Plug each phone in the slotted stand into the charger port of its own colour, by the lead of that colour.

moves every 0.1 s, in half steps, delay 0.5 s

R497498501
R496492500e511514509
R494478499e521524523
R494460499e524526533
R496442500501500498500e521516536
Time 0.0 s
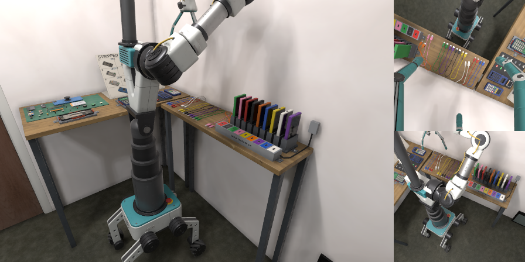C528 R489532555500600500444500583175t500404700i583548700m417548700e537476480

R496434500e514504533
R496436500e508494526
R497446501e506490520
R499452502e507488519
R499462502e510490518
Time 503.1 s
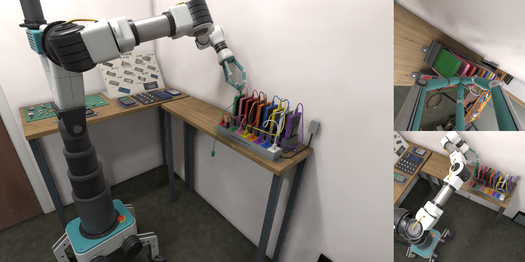C528 R551577510540576449544435438000t500496698i504506699m496506699e496501461

Rt500514494i479481488m524481487
hold
hold
hold
R498504499
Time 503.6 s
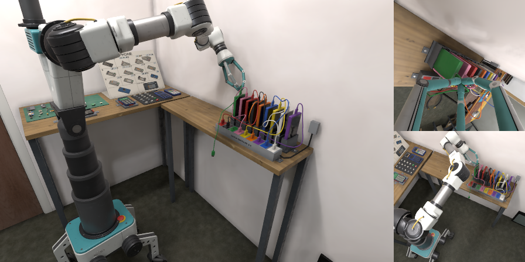C528 R550578510541576449544435438000t500499697i503508698m495507699e496501462

R501498498
R502492496
R502490496
R500490496
R499490497
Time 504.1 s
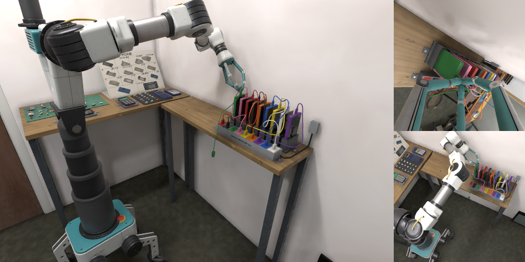C528 R550579510540576449544435438000t500499696i503508699m495508699e496502462

hold
hold
hold
hold
hold
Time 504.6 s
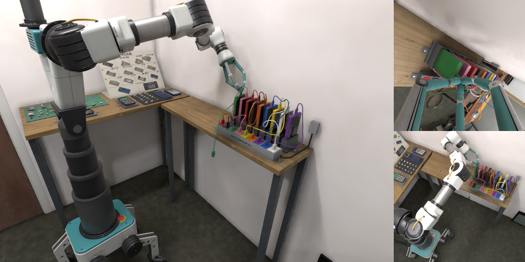C528 R551578510540576449545435438000t500497697i503506699m495505699e496501460

Rt500513495i481485489m522485488
Rt500503499i493492495m510492494
R496496500t500491502i507500500m496501499
Rt500487502i511503500m491504500
Rt500487502i512505501m489506501
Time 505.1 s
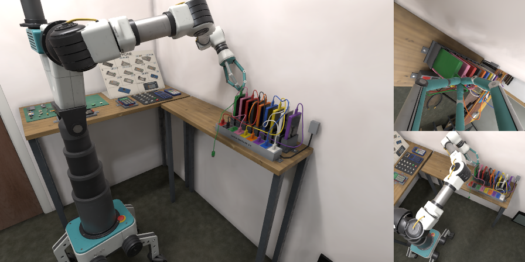C528 R551578510540576449545435438000t500497697i503506699m495505699e496500460

Rt500493501i507503501m491506501
Rt500499501i502501501m495505501
hold
Rt500502500m500502500
Rm502499500
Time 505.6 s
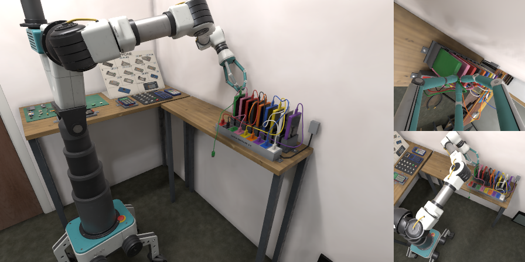C528 R551578510540576449545435438018t500484699i513508699m487506699e496500460

hold
hold
Rm501499500
hold
hold
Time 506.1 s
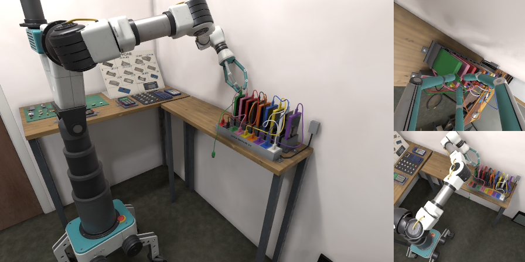C528 R551578510540576449544435438023t500483700i515509700m484510700e496500460

hold
hold
R499496497507494508500
R501494494513488515500
R501494494513488515500
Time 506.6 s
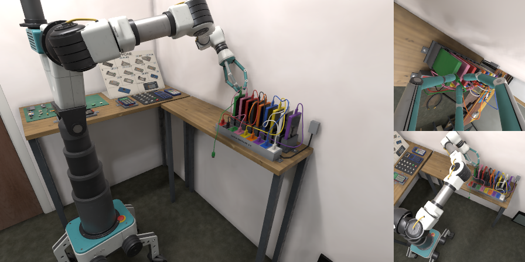C528 R551578510540576449545435438021t500483700i515509700m486508700e496500460

hold
hold
hold
hold
R496496498
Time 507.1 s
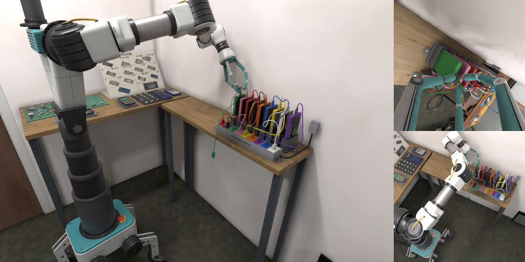C528 R551578509538581455551441437021t500483700i515509700m486508700e498499455

hold
hold
R496498498
hold
hold
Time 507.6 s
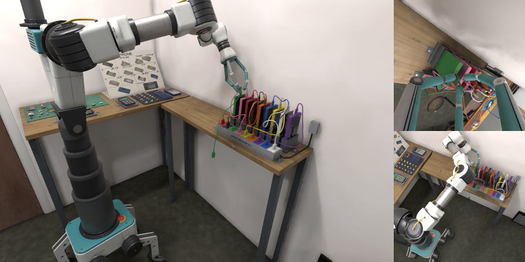C528 R551578510537582456553443437021t500483700i515509700m486508700e499499454

R498498499
hold
hold
Rt500505500i495497500m505498500
hold
Rt500505500i495497500m505498500
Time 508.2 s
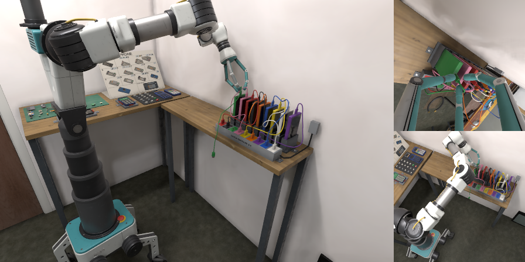C528 R551578509537582456553443437021t500483700i515509700m486508700e499499454

Rt500505500i495497500m505498500
Rt500505500i495497500m505498500
Rt500501500i495497500m505497500
Ri495497499m505496499
Ri499499499m506496499
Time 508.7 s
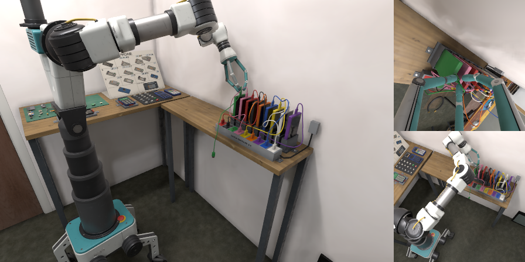C528 R552578509537582456553443437010t500488700i510506700m490505700e499499454

Rm506496499
Rm506496499
Rm506495499
Rt500506498i492496497m508494496
Rt500509497i489495496m510493495
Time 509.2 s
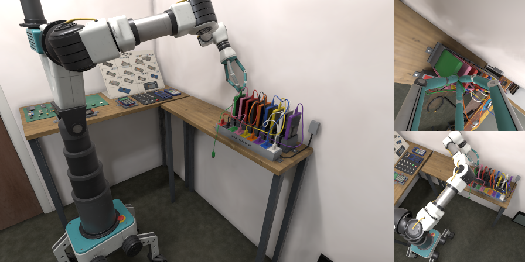C528 R552578509537582456553443437003t500490700i506503700m494504700e499499454

Rm510493495
Rt500508497i490495496
Rt500509497i489494495m512492494
Rt500510497i487493495m513491494
Rt500510496i486492494m514490493
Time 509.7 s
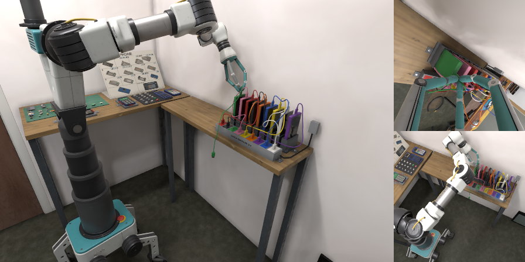C528 R551578509537582456553443437000t500491699i506502699m497503700e499499454

R496498498t500511496i484492493m515489492
Rt500512495i483491492m517488491
Rt500513495i482490492m518488491
Rt500514495i480489491m519487490
Rt500514495i479488490m520486489
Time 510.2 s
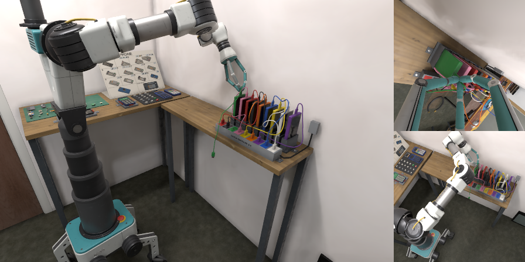C528 R552578509537582456553443437000t500492699i506503699m497504700e499499454

Rt500515494i478488489m522485488
Rt500516494i476487488m523485487
Rt500517493i475486487m524484486
Rt500517493i474485486m525483485
Rt500511496i480489491m519486490
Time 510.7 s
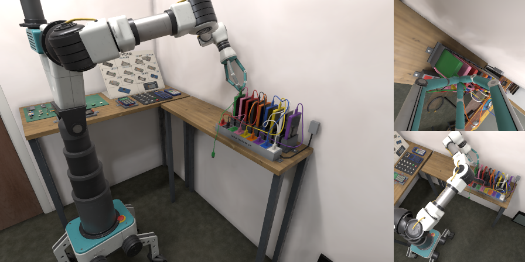C528 R551578509537582457553443437000t500494698i506503700m498504700e499499454

R496504500t500513495i478488489m521485488
R495508502t500515494i476487488m523484487
R495514502t500517493i474485486m526482485
R493516501
R496516500
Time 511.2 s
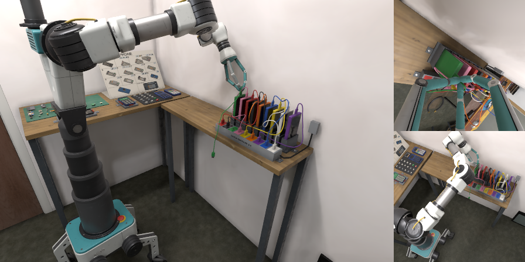C528 R551578509537582457553443437000t500495697i506503699m498504700e499499454

R496516500
hold
hold
R499506497e499500502
R500500496
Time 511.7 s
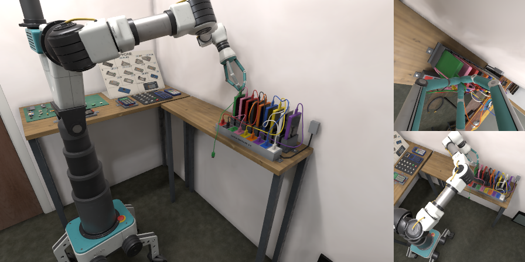C528 R551578510538582457552442437000t500497697i506504699m498505700e499499454

R501496494
R500494496
R500494496
hold
hold
Rt500510497i481489491m518486490
